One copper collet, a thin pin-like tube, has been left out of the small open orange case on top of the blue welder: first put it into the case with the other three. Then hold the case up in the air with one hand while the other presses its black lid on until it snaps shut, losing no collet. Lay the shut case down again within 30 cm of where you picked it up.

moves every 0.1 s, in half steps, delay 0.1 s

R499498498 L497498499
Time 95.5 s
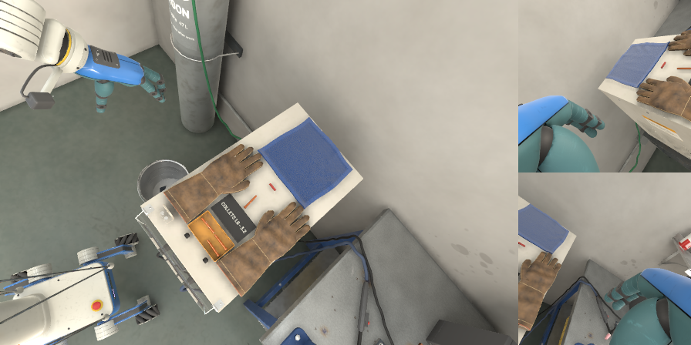C567 R518606212500600500592500539096t515488623i521606624m504606625e479597130 L464627329500600500408500462096t515512623i521394624m504394625e375623346

B502499505
L499496498 B509497519
R497498499 B518494537
B525491553
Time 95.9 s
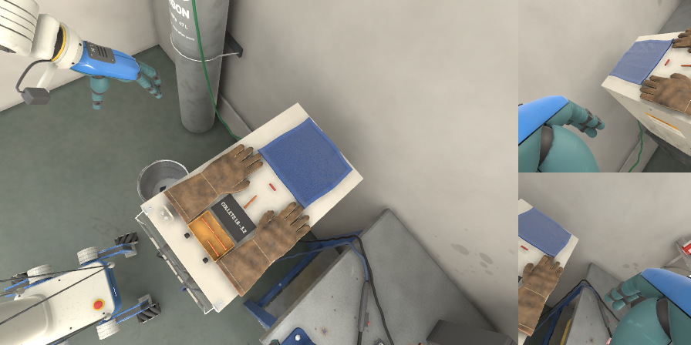C567 R519606217500600500591500542096t515488623i521606624m504606625e482597133 L461627332500600500409500458096t515512623i521394624m504394625e373623346

B530489563
B531489566
B530490564
L493496497 B525492553
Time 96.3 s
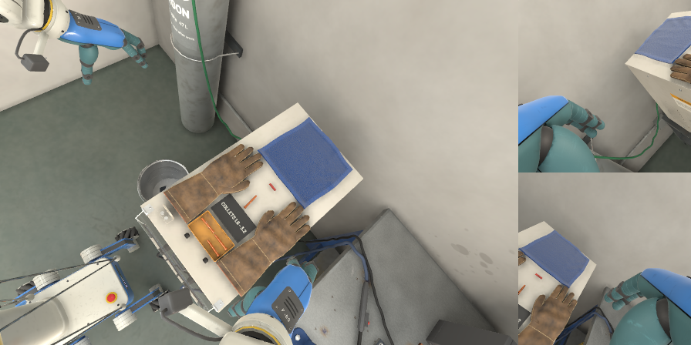C567 R530607246499600500582501557096t515488623i521606624m504606625e505597154 L452627349500600500418499443096t515512623i521394624m504394625e363623347

B518494538
B509497520
hold
hold
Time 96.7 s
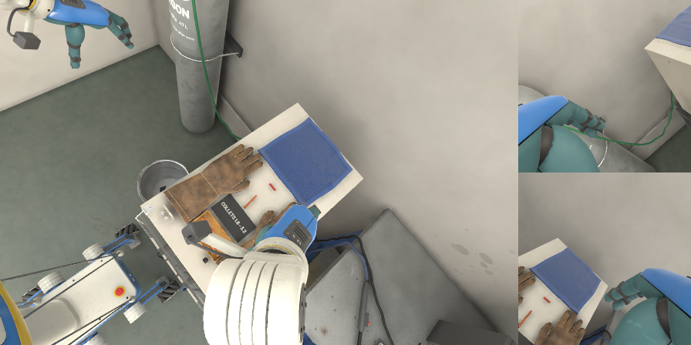C567 R532607262500600500576501565096t515488623i521606624m504606625e518597172 L445628357500600499424499436096t515512623i521394624m504394625e354623346

hold
hold
hold
hold
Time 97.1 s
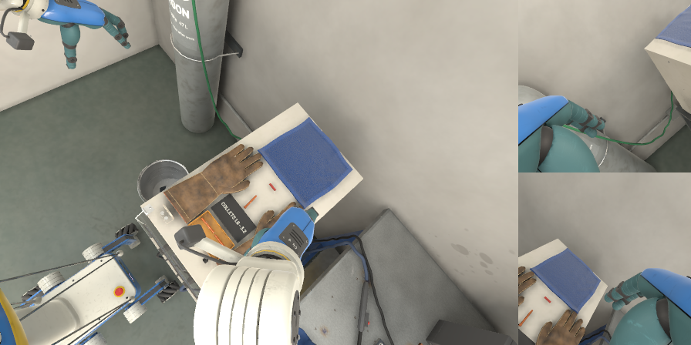C567 R531606261500600500576500564096t515488623i521606624m504606625e518597171 L444627356500600500423500436096t515512623i521394624m504394625e354623346

hold
hold
hold
hold
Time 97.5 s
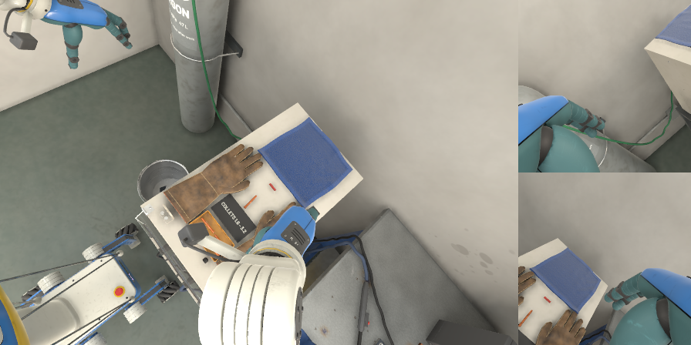C567 R531606261500600500576500564096t515488623i521606624m504606625e518597171 L444627356500600500423500436096t515512623i521394624m504394625e355623346

Ri498500500m500487500
Ri496500500m500461491
Ri495500500m501444468
Rm502455454
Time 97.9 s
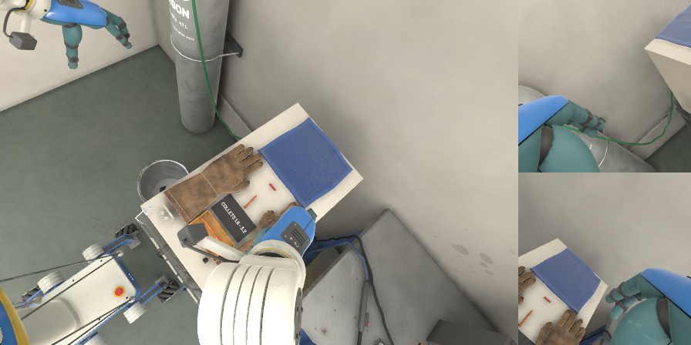C567 R531607261500600500576500564082t515488623i517606624m504565614e518597171 L444627356500600500423500436096t515512623i521394624m504394625e355623346

Ri498500500m502478461
Rm501495480
hold
Rm500500498
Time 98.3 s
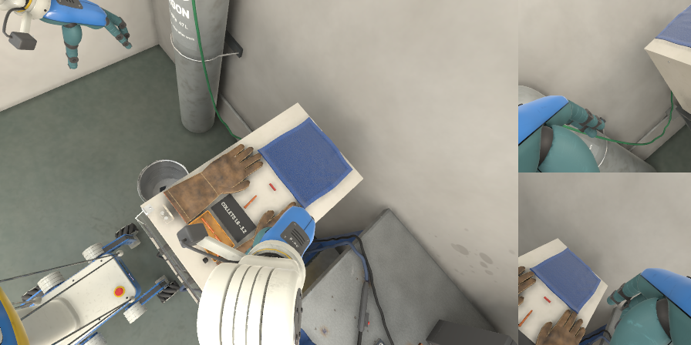C567 R531606261500600500576500564072t515488623i516605624m506544575e518597171 L444627356500600500423500436096t515512623i521394624m504394625e355623346

hold
Li499500500m500513500
Li497500500m500539491
Li495500500m501556468
Li495500500m502545454
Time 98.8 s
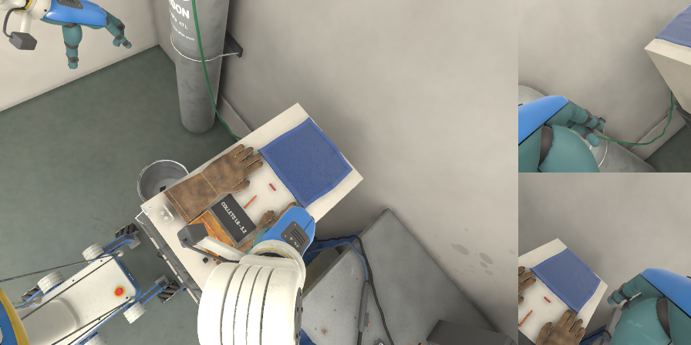C567 R531606261500600500576500564072t515488623i516606624m506544574e518597171 L444627356500600500423500436082t515512623i518395624m504435614e355623346

Lm502521461
Lm501505480
hold
hold
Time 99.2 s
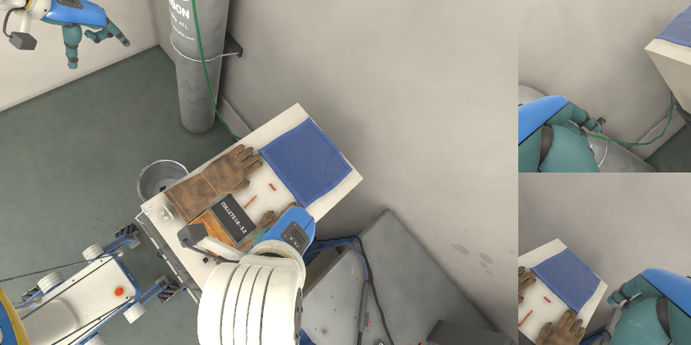C567 R531606261500600500576500564072t515488623i516606624m506544574e518597171 L444627356500600500423500436072t515512623i515395624m506456576e355623346

R502508506500484500500t500504501i500496501 L509502485495500496500t500496501i500507501
R503522515500468500500t500512501i500489501 L521508470490500492500i500509502
R505536523500458500500t500513501i500487501 L536514456489500490500t500493501
R508544528500458500500t500512498i500487494 L544518446489500490500t500494501i500505501m500500499
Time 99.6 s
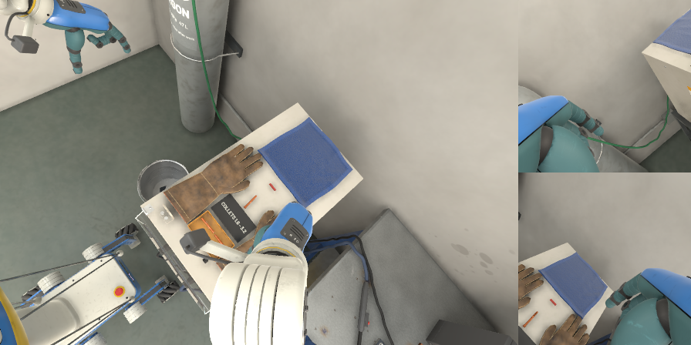C567 R532610264500600499565501576056t515498624i516595625m506544574e518600171 L448629352504600495423500436063t515507624i515403625m506456575e357625346

R509548532500458500500t500510493i500487487 L551522439489500490500t500488502i500511501m500500497
R508552535502456499500t500512485i500488483 L553524435488500489500t500496501i500503501m500500499
R507554536502456499500t501510485i501490489 L552526433488500489500t500491501i500508501m500500498
R507554536501456502500t501511489i501490495 L552526433488500489500t500503499i500494499m500500501
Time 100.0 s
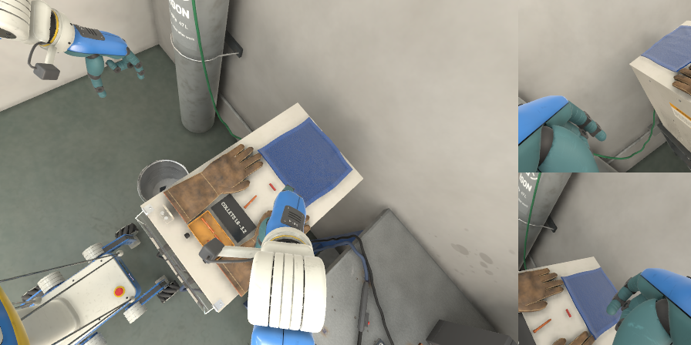C567 R533619270500600500544500590034t516512614i516579610m506544574e519605173 L457633342509599489424500436052t515499626i515409627m506456573e363629346

R507554536500458500500t501512495i501490499 L552526433488500489500
R508554535500458500500i501489500 L553528435488502489500m500500502
R507556536502458499500t501510500i501495500 L553530435488502489500
R508554535502458499500t501506500i501495500 L552530436488500489500
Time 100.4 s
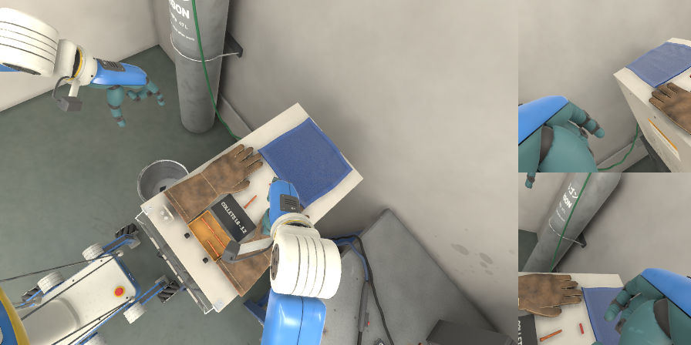C567 R535630277500600499517501598015t517524607i517566608m506544574e519612178 L467639329516597481423500436056t516502625i515404626m506456574e371636344

R506554534500458500500t500505500 L550532434488500489500
R506554534500458500500t499496499i500497499 L549534435488500489500
R506554534500456500500t500502498i501492497m500500498 L548538438488500489500
R507556533502456499500t500500499i500498499m500500499 L548540441486500490500
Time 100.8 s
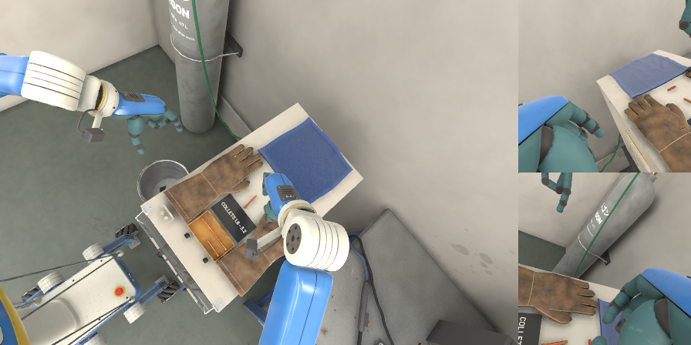C567 R537641284499600500490500599010t517528606i518562607m506544574e519618185 L478645316523594473423500436057t515502625i515404626m506456574e379643340

R506556532502458499500t501506498i501495498m500500498 L542544447486500490500
R505556530502458499500t500501501i499504502m500500501 L536544456488500489500
R505556530500458500500 L524542468488500489500
R504556528499456498500 L513536480489500490500
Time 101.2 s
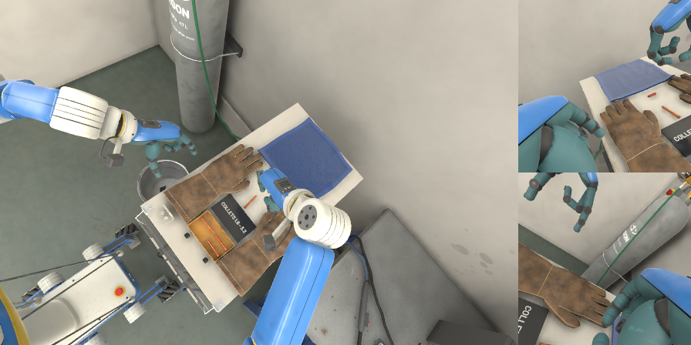C567 R539653291499600500459499591006t517532606i518561608m506543573e516623199 L487655306530589465423500436057t515502625i515404626m506456574e384653333

R502556525499456498500m500500501 L503522491493500493500
R500550519501458497500
R499542513502458499500
R499532506502460499500
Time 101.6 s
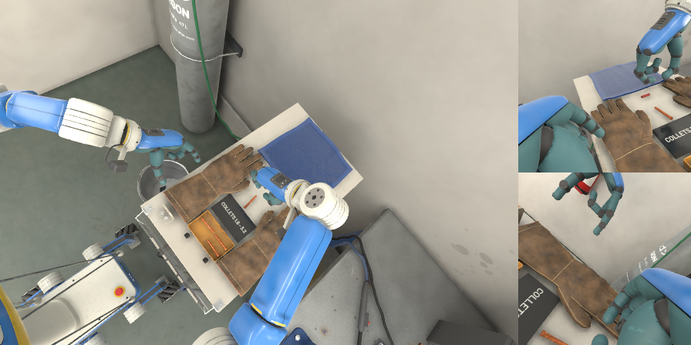C567 R540664295499600500435500576007t517531606i518563608m506543574e513624212 L488658305532587462423500436057t515502625i515404626m506456574e382656331

R498516501500472500500
L497498499
hold
hold
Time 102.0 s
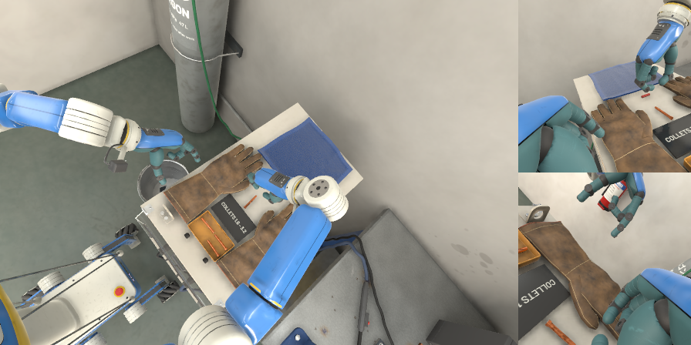C567 R540666296499600500426499567007t517531606i518563608m506543574e510622218 L488658305532587462423500436057t515502625i515404626m506456574e382656331

hold
hold
hold
R496496498 L498494497
hold
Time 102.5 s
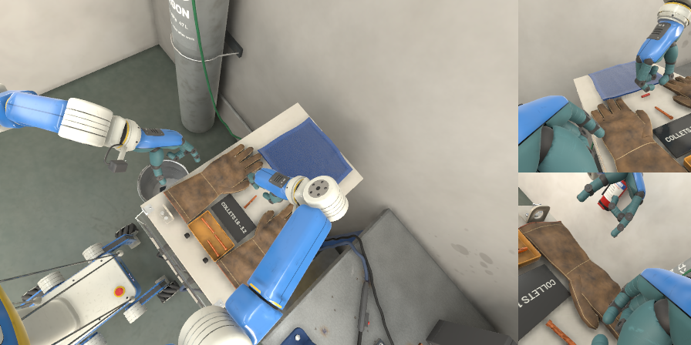C567 R540666296499600500426499568007t517531606i518563608m506543574e510622218 L488658305532587462423500436057t515502625i515404626m506456574e382656331

hold
R497496495
hold
L497498499
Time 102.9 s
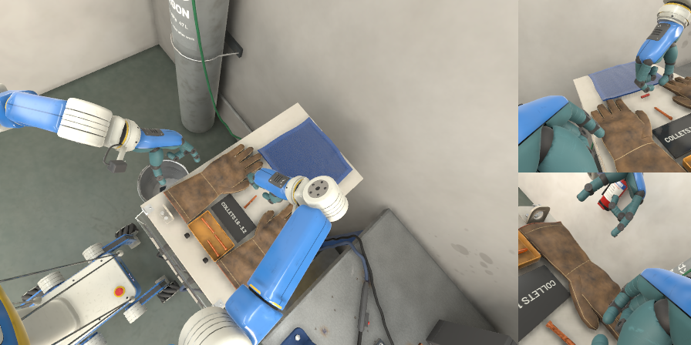C567 R539666295499600500426500568007t517531606i518563608m506543574e511622218 L488657305532587462423500436057t515502625i515404626m506456574e382656331

R492510491
R480534480
R475558473
R478570476
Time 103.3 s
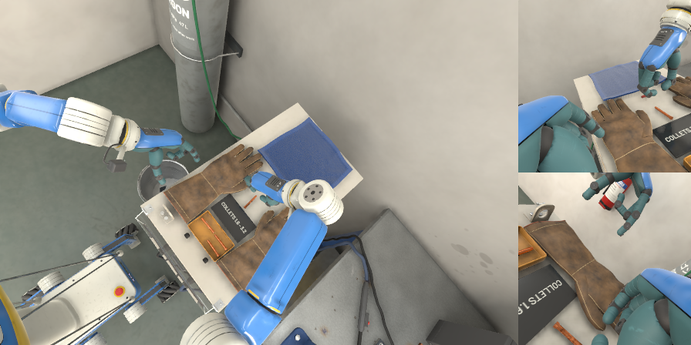C567 R537672293499600500426500568007t517531606i518563608m506543574e512628212 L487658305532587462423500436057t515502625i515404626m506456574e382656331

R489564486e494530487
R494548494
R496526498
hold
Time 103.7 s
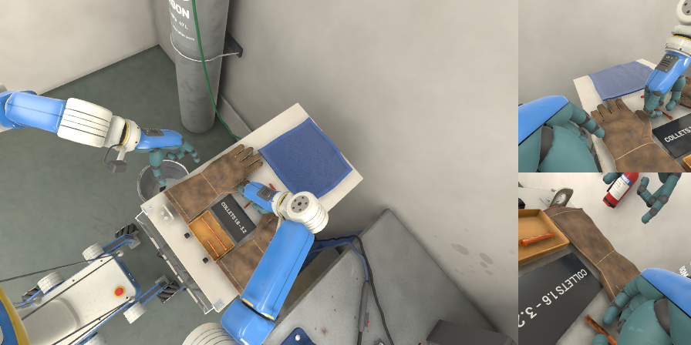C567 R536682291499600500426499568007t517531606i518563608m506543574e511632210 L488658305532587462423500436057t515502625i515404626m506456574e382656331

R496500498501500497500
hold
Rt500505500i500496500
hold
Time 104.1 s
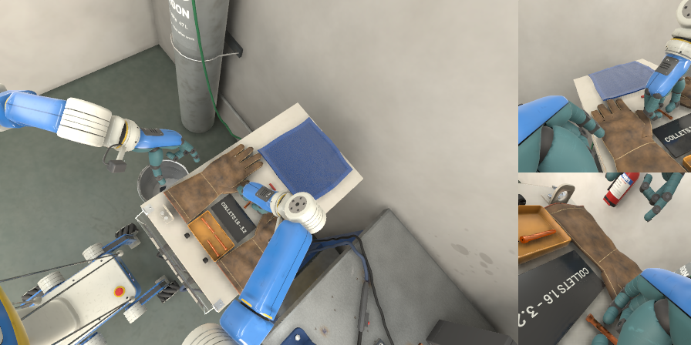C567 R536682291500600501426500568005t517532606i518562607m506543574e511632210 L487658305532587462423501436057t515502625i515404626m506456574e382656331

Ri500495500
Ri500496501
Rt500501500i500496501
Rt500497500i500496500
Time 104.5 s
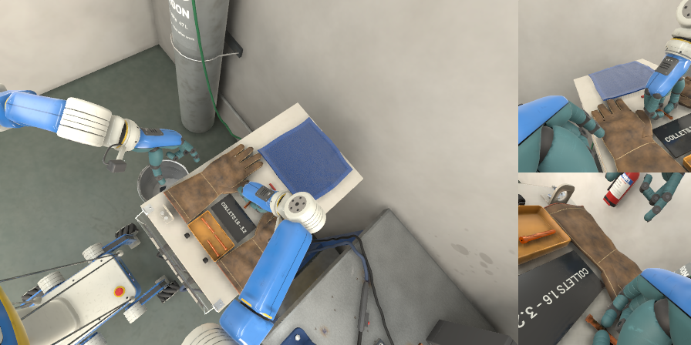C567 R535682292500600501426500568000t517536606i518557608m506543574e511632210 L487658305532587462423500436057t515502625i515404626m506456574e382656331

Ri501495500
Rt500500499i500499499
Rt501504499i501498499m500500498
Rm500500497
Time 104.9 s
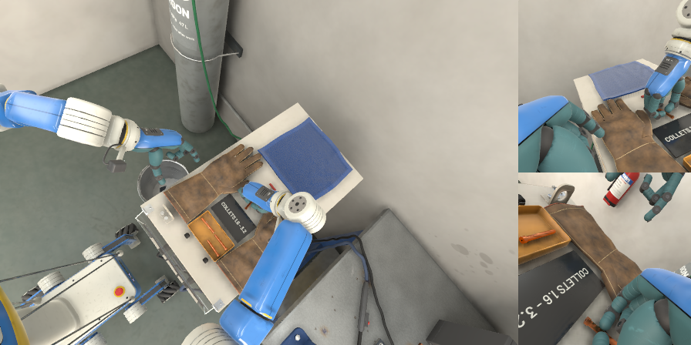C567 R535682291500600500426500568000t517534606i519553607m506543574e511632210 L487658305532587462423500436057t515502625i515404626m506456574e382656331

Rt501504499i500498499m500500497
Rm500500497
Rt500503499m500500497
Rm500500497
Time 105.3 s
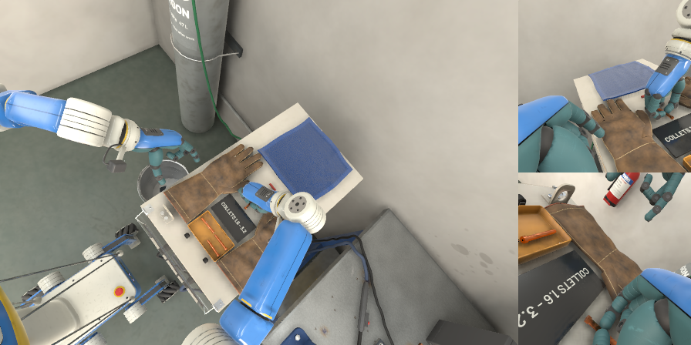C567 R535682291500600500426500568000t518537606i519553607m506544570e511633210 L487658305532587462423501436057t515502625i515404626m506456574e382656331

Rm500500497
R499498498
R499492498i500497499m500500497
R499484498
R499476498
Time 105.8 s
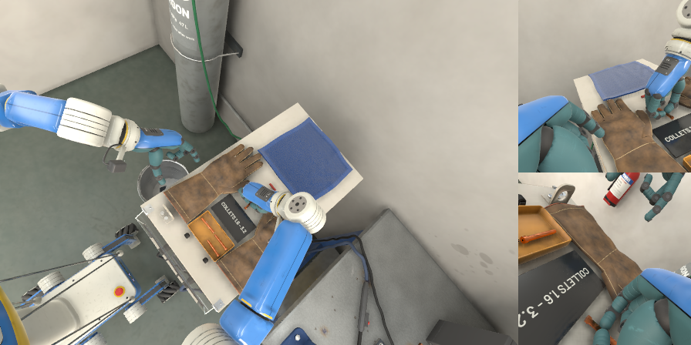C567 R536682291500600500426500568000t518537606i519553607m506544566e511632210 L487658305532587462423500436057t515502625i515404626m506456574e382656331

R499474498
R496474498
R493474497500502500500
R488472493498514501500
